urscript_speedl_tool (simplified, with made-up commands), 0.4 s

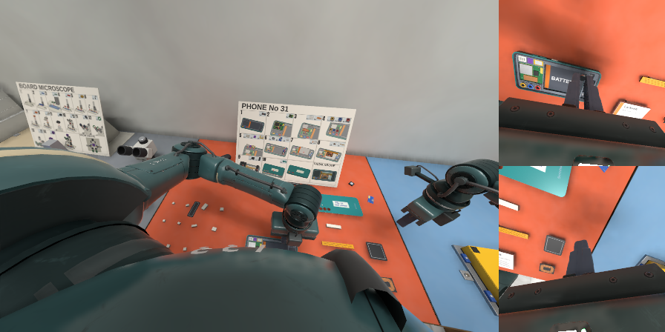R 446 465 213, 0 100 1, 91 -1 42, 0. L 112 514 182, 0 100 0, 99 0 -11, 9. Base. Head 28 47. Camera 559, 0 73 68, 100 0 0

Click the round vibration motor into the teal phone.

right: speedl(in_tool([0.000, 0.000, 0.000, 0.00, 0.00, 0.00]), a=5)
right: rq_move(255)
left: speedl(in_tool([-0.007, 0.038, 0.037, -0.01, 0.00, 0.04]), a=5)
left: rq_move(237)
set_base([0.000, 0.000, 0.000])
set_head([0.00, 0.00])
